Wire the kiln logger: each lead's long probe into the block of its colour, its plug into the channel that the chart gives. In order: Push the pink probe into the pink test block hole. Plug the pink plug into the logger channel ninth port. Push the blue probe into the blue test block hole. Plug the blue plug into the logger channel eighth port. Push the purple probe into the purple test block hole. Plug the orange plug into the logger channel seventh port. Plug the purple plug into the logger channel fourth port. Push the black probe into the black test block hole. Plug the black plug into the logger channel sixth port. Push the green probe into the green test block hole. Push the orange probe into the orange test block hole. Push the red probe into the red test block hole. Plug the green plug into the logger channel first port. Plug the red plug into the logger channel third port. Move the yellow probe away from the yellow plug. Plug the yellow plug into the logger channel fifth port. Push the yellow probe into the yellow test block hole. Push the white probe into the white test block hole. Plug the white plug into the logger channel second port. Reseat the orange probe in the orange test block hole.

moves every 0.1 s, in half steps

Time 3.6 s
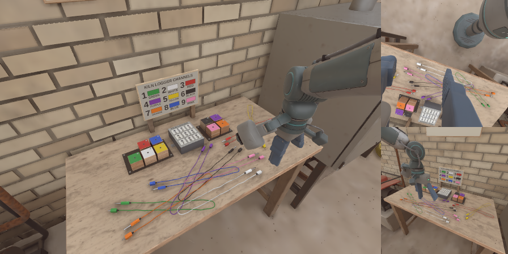C540 R559612345500600500415500447090e545505260

R499498497
B502497500
B507490500
B514480500
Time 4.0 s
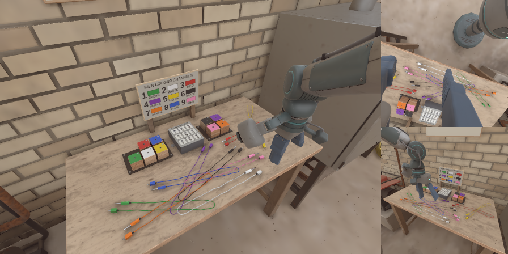C540 R560612347500600500415500447090e546505262

B521471500
B528462501
B533455501
B537449501
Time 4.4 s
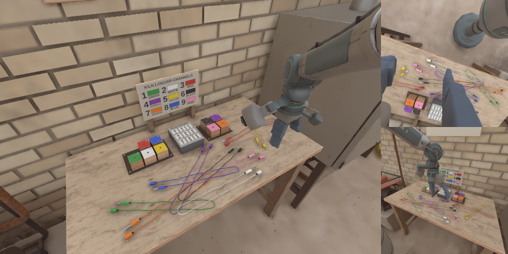C540 R567612366500600500415500447090e553505279

B539446500
B540444501
B540445501
R499496494 B538447501
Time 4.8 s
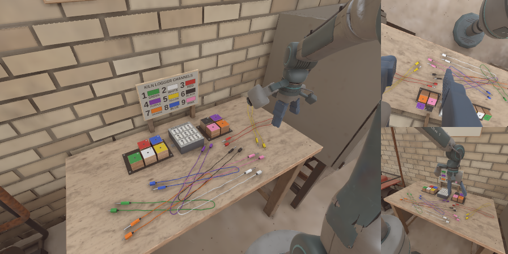C540 R577612393500600500415500447090e563505305

B534452500
B530458500
B524466500
B518476501
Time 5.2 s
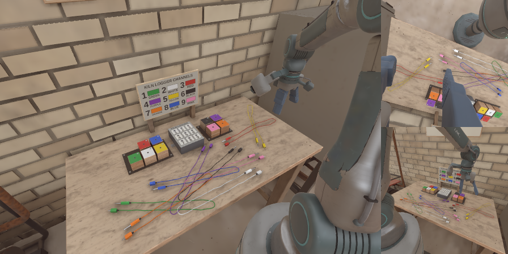C540 R585612411500600500415500447090e571505325

B510486501
hold
hold
hold
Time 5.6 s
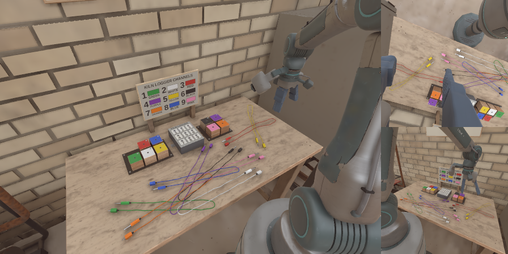C540 R585612413500600500416500446090e572505329

hold
hold
hold
hold
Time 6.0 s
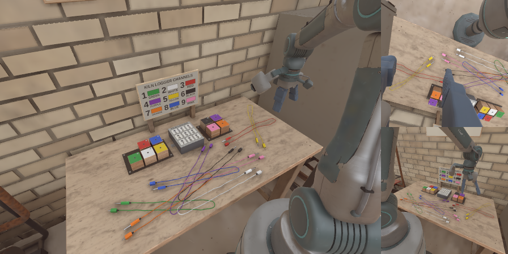C540 R585612414500600500416500446090e573505329

hold
E513505
E539515
E573528
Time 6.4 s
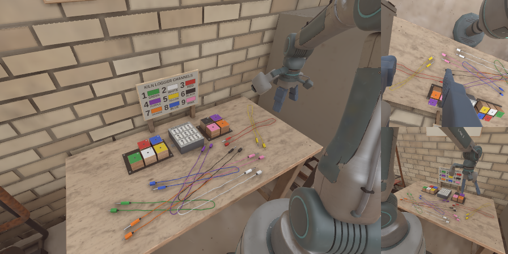C540 R585612414500600500416500446090e572505329

R499498497 E606540
E629549
E639553
E633550
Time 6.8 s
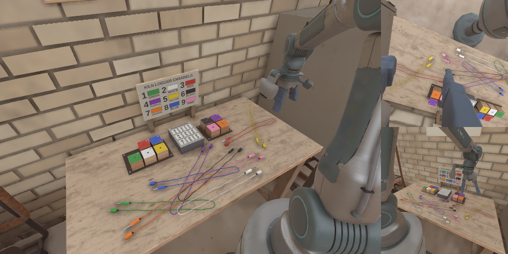C540 R585612414500600500416500446090e573505329

E612542
E578530
hold
hold
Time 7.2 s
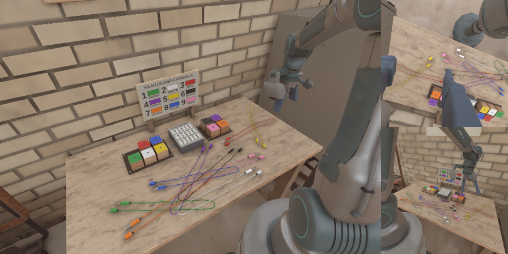C540 R585612414500600500416500446090e573505329

hold
hold
hold
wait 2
R499494497500500500460
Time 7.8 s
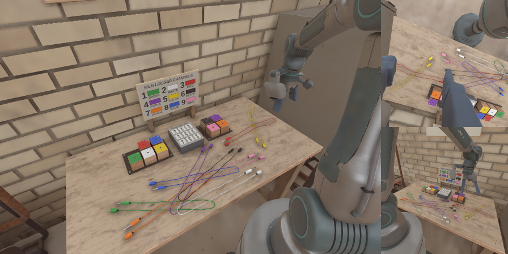C540 R585612414500600500416500446090e573505329

R499492497500500500460
R498494496499498497460
R498498496499494494470
R497504498498492489500
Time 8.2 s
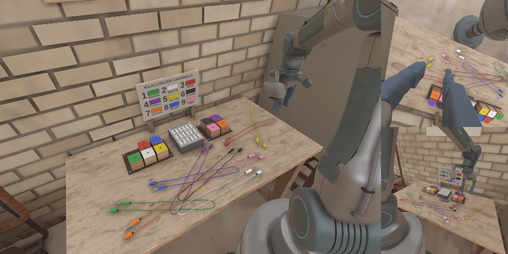C540 R585612414502600499417501445041e572505329

R499508497494490487500
R498514496493488485500
R500516497493486483500
R498522496490484480500
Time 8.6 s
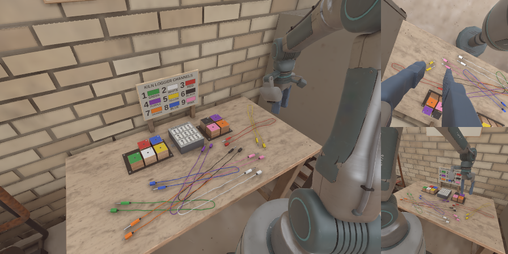C540 R585615414514599495423508437042e570506332

R498528496487482477500
R497536498484478475500
R497544497483476470500
R497550497484472467500
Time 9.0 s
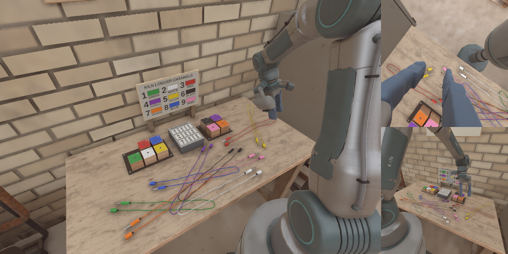C540 R585622414531594488434513426042e566510341

R496554496482468464500
R497558497481466463500
R494560500480464462500
R496562501482462461500
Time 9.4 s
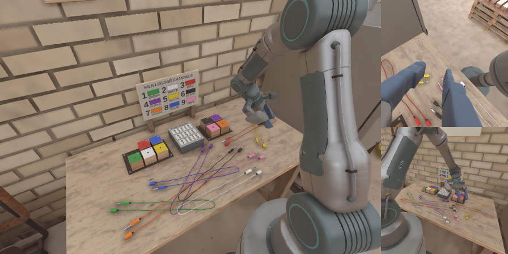C540 R584635414557581487457516411042e558518353

R496564501482460461500
R496566500481458462500
R493568504483458464500
R491570504485456465500
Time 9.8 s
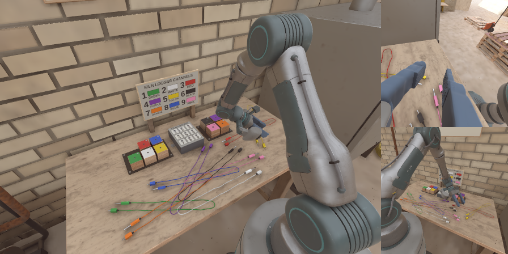C540 R583651415581558500493509401042e546530366

R491572505485454467500
R491574506485454471500
R492574505484456473500
R491568505487460478500
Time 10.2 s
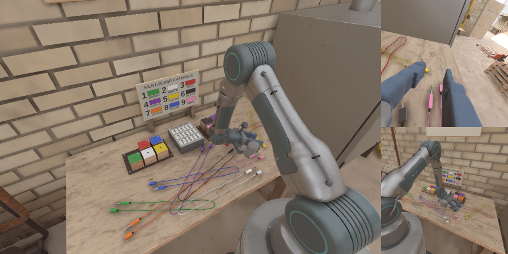C540 R581667417589541521526495403042e535547376

R492560503489466485500
R494548500492478491500
R497538500495490496500
R497524499
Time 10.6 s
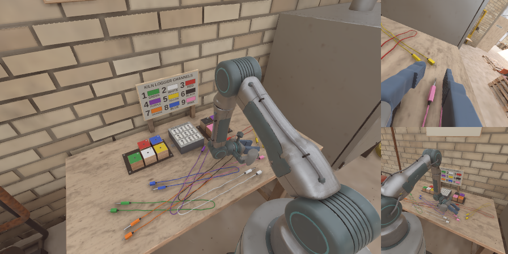C540 R580677418587537531538489408042e530558380

R499510498
R501502497
hold
hold
hold
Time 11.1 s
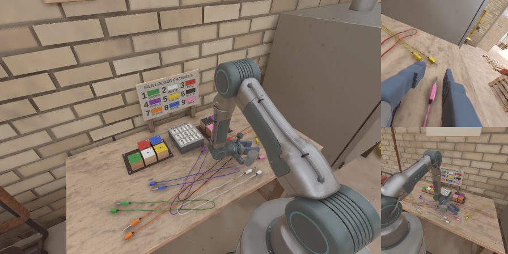C540 R580678418587538531538489408042e530560381

hold
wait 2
R500494496
hold
hold
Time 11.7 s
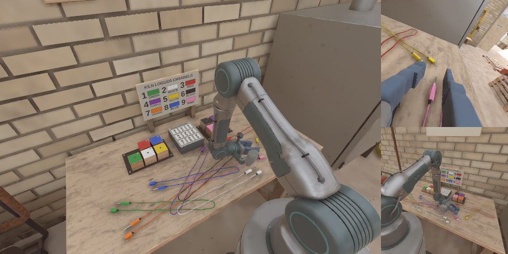C540 R580677417587538531538489408042e530559381

hold
R494504496502498499479
R489512494
R485524491
R486528493
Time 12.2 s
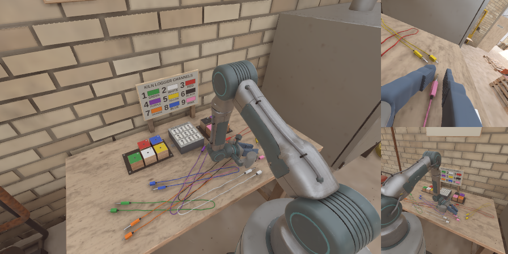C540 R578680417587537532538489408021e528562381

R489524496
R495514498500500500500
hold
R501500497
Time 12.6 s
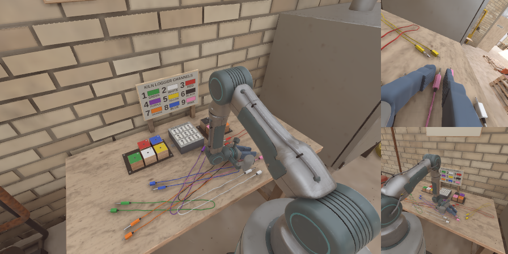C540 R576684416587537532538489408021e526566382

hold
hold
R499500498
R499506498
R501510497
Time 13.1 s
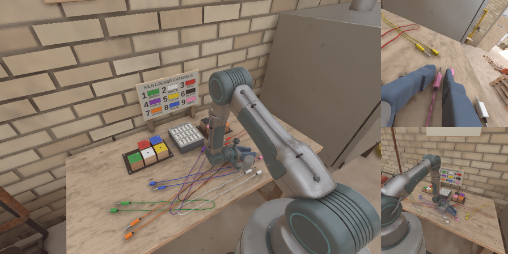C540 R576685416587537532538489408021e526567382

R501510497
R501508497
R499510498
R499510498
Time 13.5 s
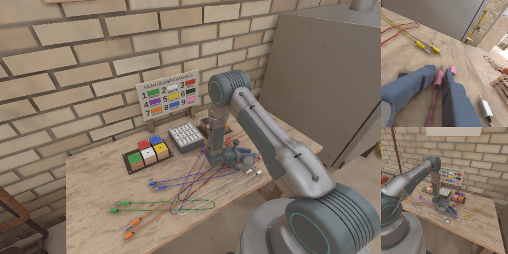C540 R576687416587537532538489408020e525569383

R501498497
hold
hold
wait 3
R499500498500500500495
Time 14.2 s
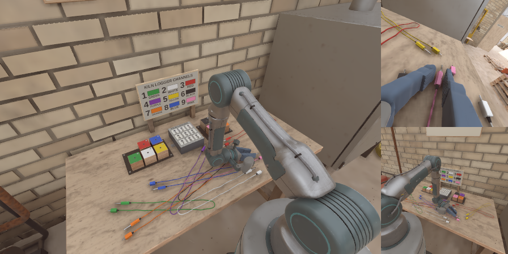C540 R577687416587537532538489408021e525569383

R499502498
hold
hold
R500500496498500501484
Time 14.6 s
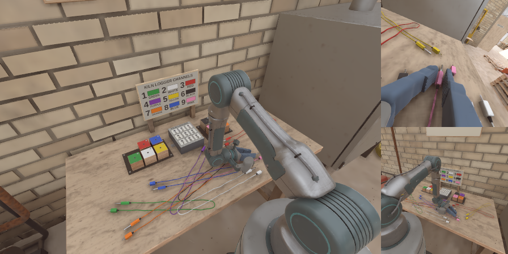C540 R576687416587537532538490408016e525570383

hold
R502500495
hold
hold
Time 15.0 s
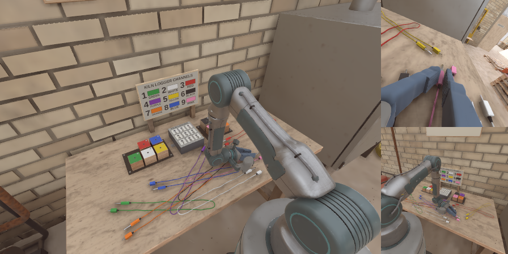C540 R576687417587537532538490408011e525569383

hold
R502498495
R501492497
R498484501498502501500
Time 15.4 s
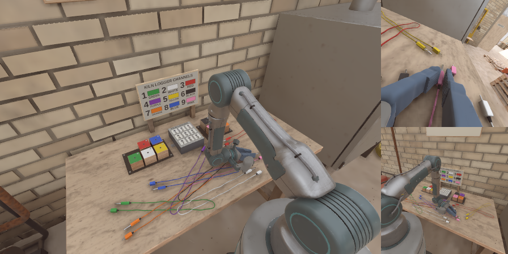C540 R576687417587537532538489408010e526569383

R492474506498506501500
R484464514499512503500
R481468520495518504500
R485476515496516505500
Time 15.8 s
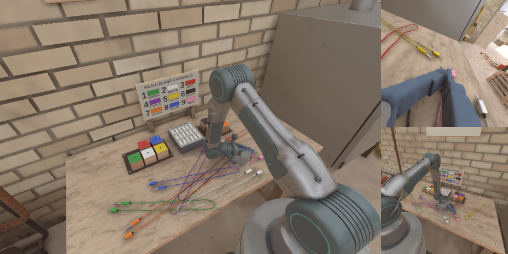C540 R574681419588540524531488406000e526564381

R494488506
R499496498
hold
R501498497
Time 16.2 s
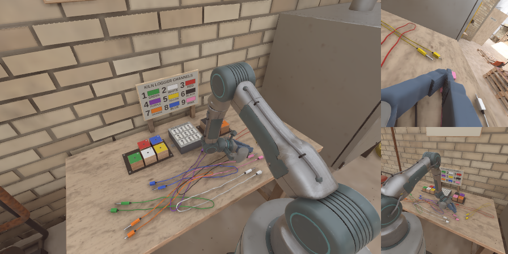C540 R573680420589541521528487405000e527563381

hold
hold
R501494497500500500540
R499488498500500500540
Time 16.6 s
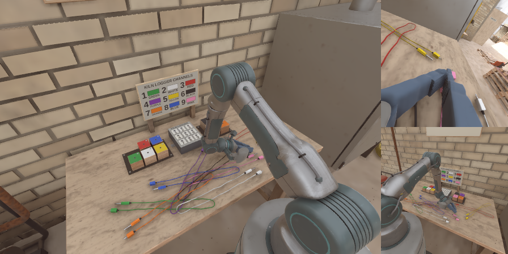C540 R573680420589541521528487405000e527563381

R499484498500500500540
R501484497500500500532
R501486497
R502490499
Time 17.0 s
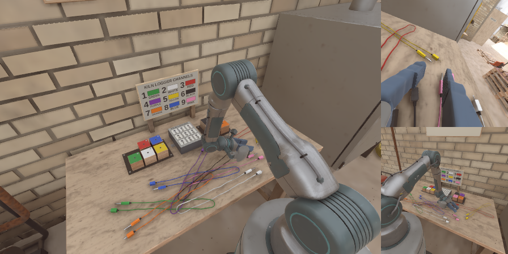C540 R573678420589541521528487405041e527560380

R500494500
hold
hold
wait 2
R501498494502498499500
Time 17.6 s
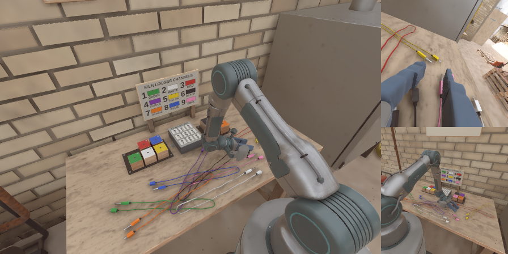C540 R573677420589541521528487405041e527560380

R505500492502496499500
R506502487503492498500
R509504485503488498500
R508506483502486496500
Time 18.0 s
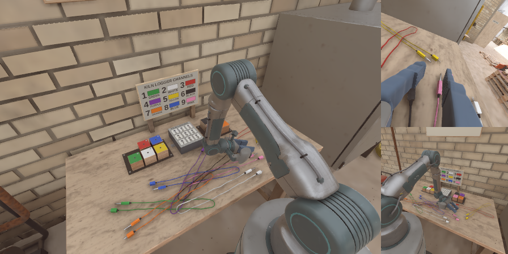C540 R574678419588539525532488406041e527560380

R507504484502488496500
R505502488503492496500
R504500494502496499500
R503498497500498500500
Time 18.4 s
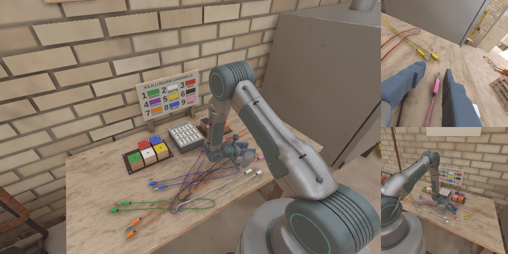C540 R575679417587537533539489409041e526561380

hold
hold
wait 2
R501508497500498500479
R503518497
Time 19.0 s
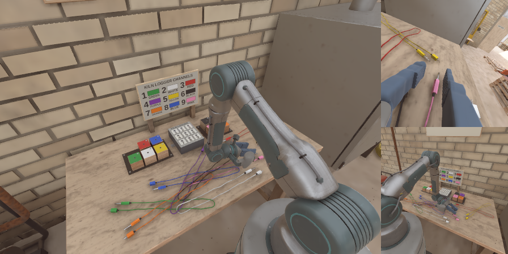C540 R575679416587537533540489409040e526562380

R503530497
R501532497
R499526498
R499516498500500500495
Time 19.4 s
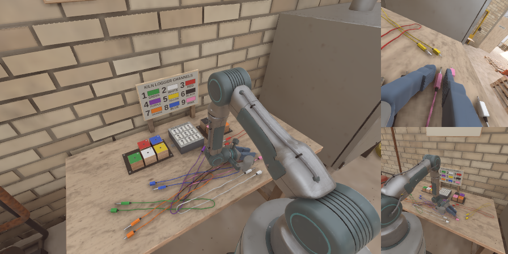C540 R575686416587537533540488409020e525568382

R499510498
R501508497
hold
hold
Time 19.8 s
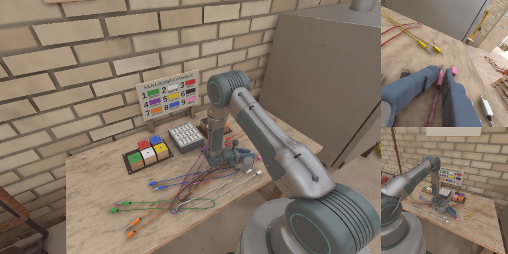C540 R575687416587537534540489409015e525569383

R501502497500500500485
hold
hold
hold
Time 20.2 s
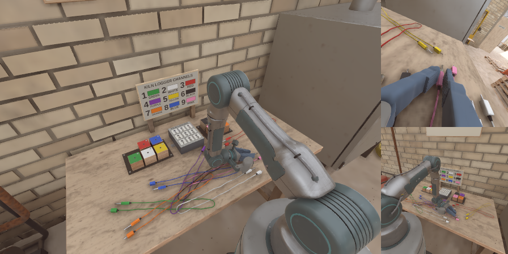C540 R575687417587537534540489409012e524570383

hold
hold
R500496496
R499492498
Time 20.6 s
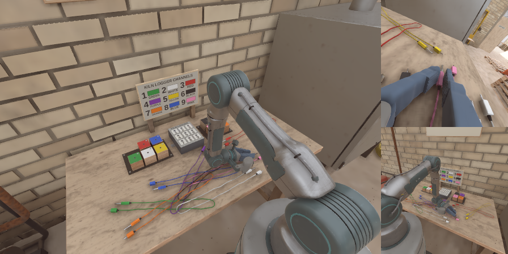C540 R575687416587537534540489409011e524570383

R497482503
R492474507499504503500
R486468514497512503500
R480466519496520506500
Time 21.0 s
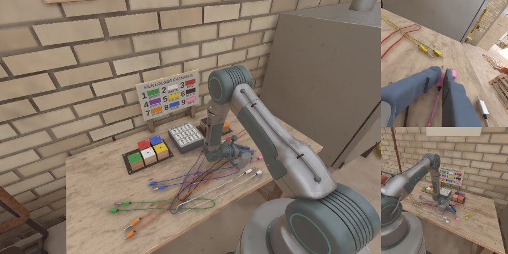C540 R574683418587538530537488408010e525565381

R476464524494526510500
R473464529490530515500
R467464533487530523500
R461464538485530529500
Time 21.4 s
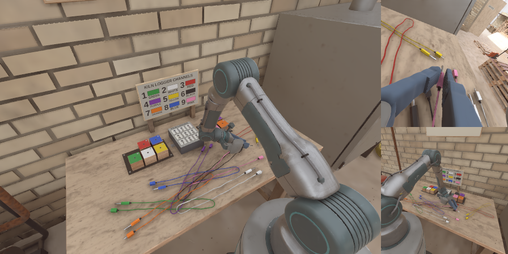C540 R568676424587549509519484403010e529559380

R460464539485528536500
R458466541483526540500
R455470542484522547500
R452470544484518553500
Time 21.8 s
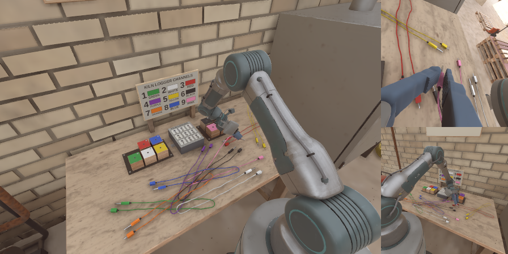C540 R558669435566573485506475403010e536554380

R451470545486512556500
R453470545488508558500
R450474545491504561500
R449474548493500561500
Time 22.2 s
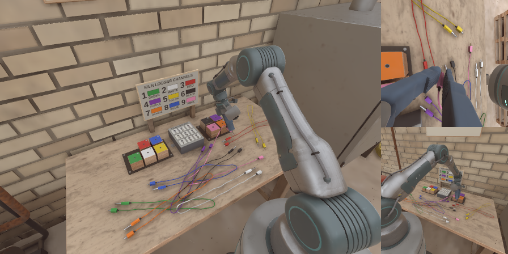C540 R547664445531592476513471405010e545551382

R450474549497496560500
R451476547501494561500
R452480545504492560500
R454482544507490557500
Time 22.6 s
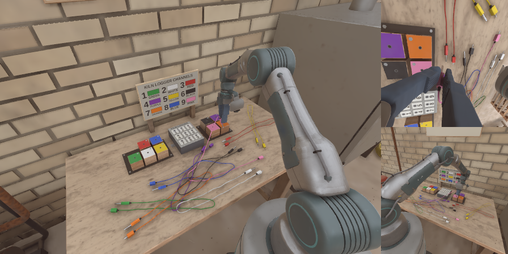C540 R537659455492597477529480406010e554553385

R459488539509490549500
R467494533511492542500
R473500526508494529500
R479504522506496517500
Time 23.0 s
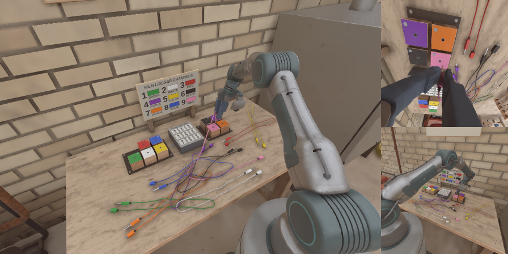C540 R531658462469593482537494407010e559557387

R486508514
R493504506501500503500
hold
hold
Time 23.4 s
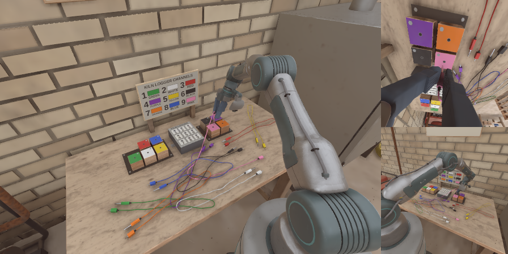C540 R529659465466592482538496408010e559560389

hold
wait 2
R497508492499500502500
R493518486
R495524487499502502500
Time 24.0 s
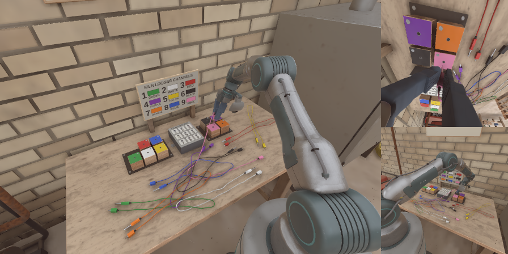C540 R529661464466592482538496408010e559561389

R497520492
R499516497
R501514498
R500516496
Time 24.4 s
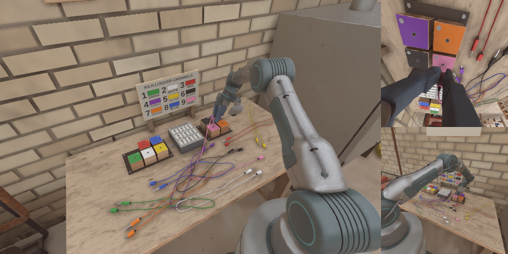C540 R529666463465592482538496407010e559563390

R500516496
R499508497
hold
hold
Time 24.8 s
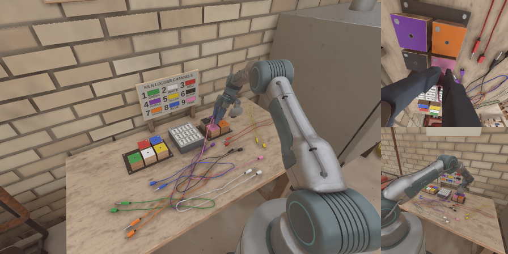C540 R529668463465592482538496407010e559564390

hold
hold
R500504496
R500508496502500501510
R500508496500500500506
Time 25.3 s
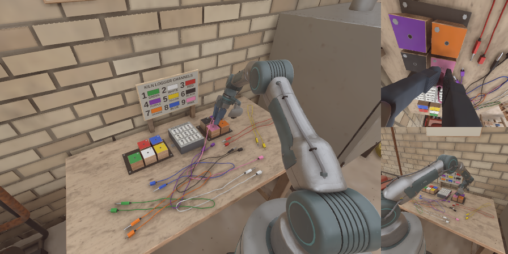C540 R529669463465592482538497407010e559564390

hold
hold
R499494497503500497500
R498490495508498486500
